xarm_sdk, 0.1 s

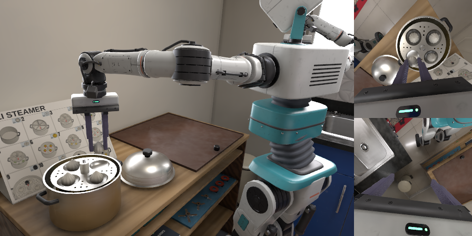R 300 -350 396, 0 0 -100, 34 94 0, 128. L 213 688 200, 0 0 -100, 18 98 0, 31. Base. Camera -519 868 558, 80 -51 -33, -52 -85 5
right.set_servo_cartesian([299.6, -350.4, 396.1, 180.0, -0.1, 160.2])
right.set_gripper_position(850)
left.set_servo_cartesian([213.3, 687.7, 199.8, -180.0, 0.2, 169.8])
left.set_gripper_position(205)
base.move(0.0, 0.0, 0.0)

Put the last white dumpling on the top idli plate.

right.set_servo_cartesian([299.8, -350.3, 395.9, 180.0, -0.1, 160.2])
left.set_servo_cartesian([213.6, 688.3, 197.1, -179.9, 0.2, 169.8])
left.set_gripper_position(196)
base.move(0.0, 0.1, 0.0)
